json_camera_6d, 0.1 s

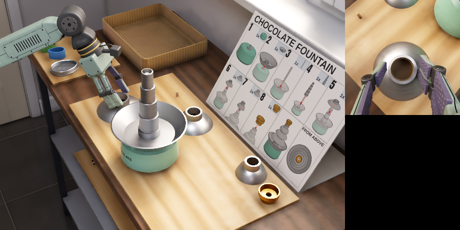R -153 -58 1439, 46 78 42, -31 59 -75, 59. Base. Camera 1767, 0 -79 -62
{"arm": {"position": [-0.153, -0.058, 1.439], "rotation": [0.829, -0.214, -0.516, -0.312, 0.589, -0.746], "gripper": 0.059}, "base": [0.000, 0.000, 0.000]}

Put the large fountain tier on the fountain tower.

{"arm": {"position": [-0.153, -0.058, 1.439], "rotation": [0.830, -0.214, -0.515, -0.311, 0.589, -0.746], "gripper": 0.019}, "base": [0.000, 0.000, 0.000]}
